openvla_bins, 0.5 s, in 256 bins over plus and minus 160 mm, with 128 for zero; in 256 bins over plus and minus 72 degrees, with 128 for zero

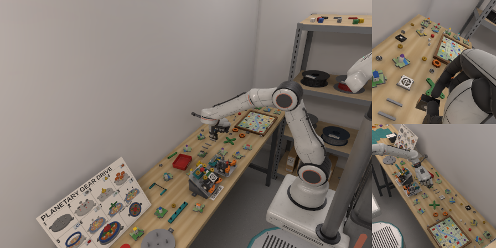R 186 69 1497, -1 73 68, 62 -53 58, 0, tips 25 51 155, 26 81 156, 9 64 89, -15 61 80, -31 60 72. Base. Camera 1004, -8 -84 -54

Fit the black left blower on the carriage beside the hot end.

156 112 94 122 76 96 0 128 128 128 128 128 128 128 128 128 128 128 128 128 128 128 128 128 128
